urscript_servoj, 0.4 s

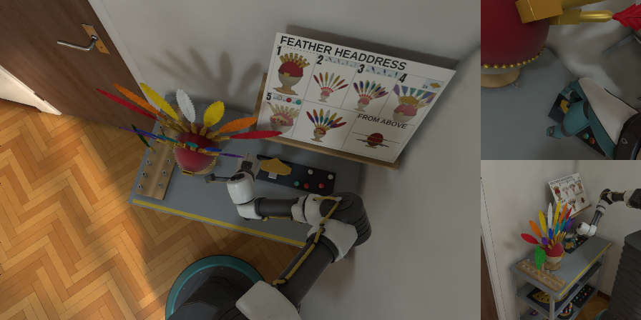R joints -51 69 110 9 -62 115, 228 -548 103, -7 -2 -100, 40 -92 -1, 54, tips 15 -1 124, 15 93 125, 7 43 74, -10 40 66, -21 39 60. Torso joints 449. Base. Camera 100 -305 1171, 15 -24 -96, -83 -56 1
servoj([-0.8908, 1.2033, 1.9160, 0.1500, -1.0770, 1.9989])
rq_move(112)
set_thumb([0.015, -0.001, 0.124])
set_index([0.015, 0.093, 0.125])
set_middle([0.007, 0.043, 0.074])
set_ring([-0.010, 0.040, 0.066])
set_little([-0.021, 0.039, 0.060])
set_torso([0.449])
set_base([0.000, 0.000, 0.0000])

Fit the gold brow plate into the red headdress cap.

servoj([-0.8951, 1.2072, 1.9137, 0.1500, -1.0716, 2.0044])
set_index([0.015, 0.094, 0.125])
set_middle([0.007, 0.043, 0.073])
set_ring([-0.010, 0.040, 0.065])
set_little([-0.021, 0.040, 0.059])
set_base([-0.001, -0.002, -0.0217])
